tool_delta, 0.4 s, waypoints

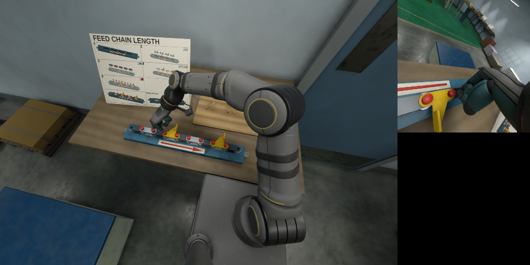R -146 556 340, 0 100 0, -89 0 -45, 0, tips 18 37 68, 14 42 105, 5 37 63. Base. Head 13 60. Camera 1491, 0 87 50, 100 0 0

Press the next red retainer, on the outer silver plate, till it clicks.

R472535499500500500500t500500501i500499499m500500500 B500500500
